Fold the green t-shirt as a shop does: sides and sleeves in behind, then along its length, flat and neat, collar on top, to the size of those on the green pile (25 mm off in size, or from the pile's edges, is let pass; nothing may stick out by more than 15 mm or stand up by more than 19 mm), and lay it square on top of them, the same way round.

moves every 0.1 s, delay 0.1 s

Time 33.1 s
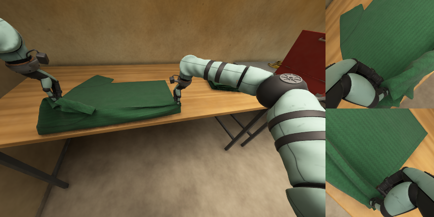C543 R525592363512588453478548585000t515536602i518549605m506549605e578533310 L403569330513588453522452415000t515461601i518449605m505453603e390524257 E485528

R503498488 L503498488 B511500500
R503499487 L503498487 B512500500
R504498486 L504498486 B513500500
R504498486 L504498485 B514500500
R504499485 L504499485 B514500500
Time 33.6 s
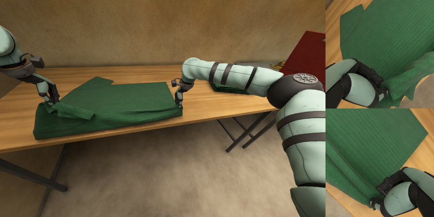C543 R527592356512588453478548585000t515536602i518549605m506549605e584532308 L405569323512588454522452415000t515461601i518449605m505453603e386523251 E485528

R504498485 L504499485 B514500500
R504498484 L504498484 B515500500
R505498483 L504497483 B516500500
R504499483 L504498483 B516500500
R504499484 L504499484e497496492 B516500500
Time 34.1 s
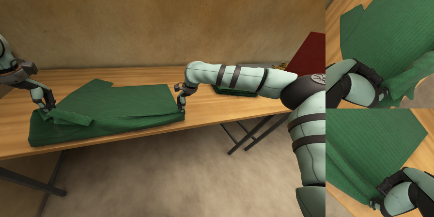C543 R529592348512588453478548585000t515536602i518549605m506549605e590530305 L407569315512588454522452415000t515461601i518449605m505453603e382522245 E485528

R505498483 L505498483 B516500500
R505498482 L505498482 B517500500
R505498482 L505498482 B517500500
R504498483 L504499483 B517500500
R504499483 L504499482 B517500500
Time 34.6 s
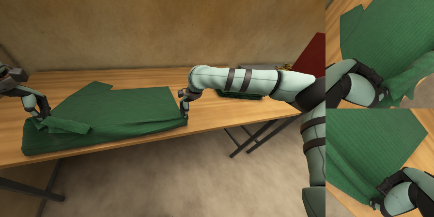C543 R532592339512588453478548585000t515536602i518549605m506549605e595528301 L410569306512588454522452415000t515461601i518449605m505453603e379520238 E485528

R505499482 L505498482 B517500500
R505498482 L505498482 B517500500
R505498482 L505498482 B517500500
R505499482 L505498483 B517500500
R505499483 L504498483 B516500500
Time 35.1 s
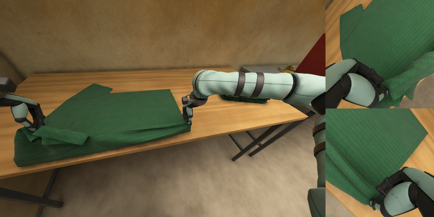C543 R534591330512588453478548585000t515536602i518549605m506549605e601527298 L412569297513588454522452415000t515461601i518449605m505453603e377519230 E485528

R504498483 L504498483 B516500500
R504498483 L504498483 B516500500
R504499484 L504499484 B516500500
R504499485 L504499485 B515500500
R504499485 L504498485 B514500500
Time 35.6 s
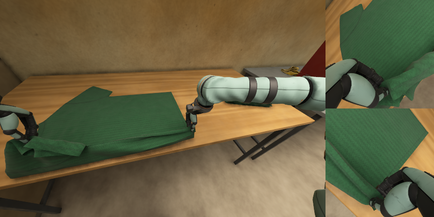C543 R536592321512588453478548585000t515536602i518549605m506549605e605526294 L414569288513588454522452415000t515461601i518449605m505453603e375519224 E485528

R504498485 L504498485 B514500500
R504498485 L504498485 B514500500
R504498487 L504499486 B513500500
R503499488 L503499487 B512500500
R503499488 L503498488 B511500500
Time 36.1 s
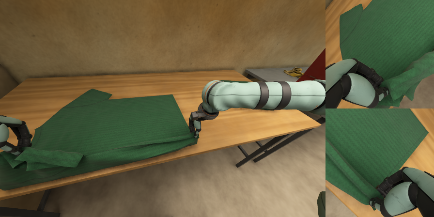C543 R539592314512588453478548585000t515536602i518549605m506549605e608526290 L416569280513588454522452415000t515461601i518449605m505453603e374519218 E485528

R503498488 L503498489 B511500500
R503498489 L503498489 B510500500
R502499491 L503498490 B509500500
R502499491 L502499491 B508500500
R503498491 L502499492 B507500500
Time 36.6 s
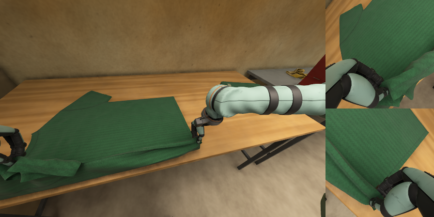C543 R540592308512588453478548585000t515536602i518549605m506549605e611525288 L418569275513588454522452415000t515461601i518449605m505453603e374520214 E485528

R502498492 L502498492 B507500500
R502498494 L502498493 B506500500
R501499495 L501499495 B505500500
R501499495 L501499496 B503500500
L501498496 B502500500
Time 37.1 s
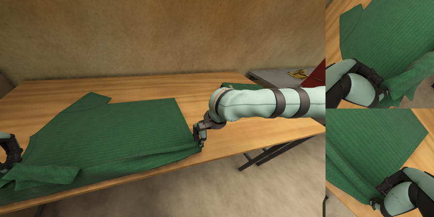C543 R541592305512588453478548585000t515536602i518549605m506549605e612525286 L419569272513588453522452415000t515461601i518449605m505453603e373520212 E485528

R501498497 B502500500
L501498498
hold
hold
hold
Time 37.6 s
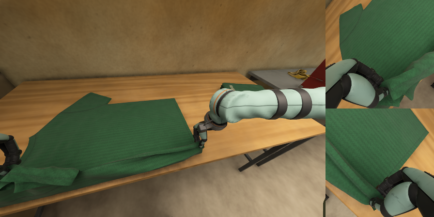C543 R541592304512587453478548585000t515536602i518549605m506549605e612525286 L419569271513588453522452415000t515461601i518449605m505453603e373520211 E485528

hold
hold
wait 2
E501502
E515515
E538536
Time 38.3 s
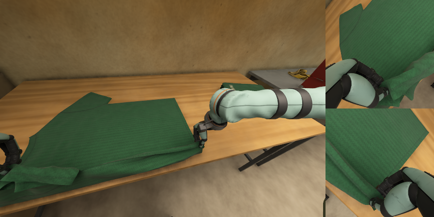C543 R541591304512587453478548585000t515536602i518549605m506549605e612525286 L419568271512588453522452415000t515461601i518449605m505453603e373520212 E485528

E558553
E558553
E539536
hold
hold
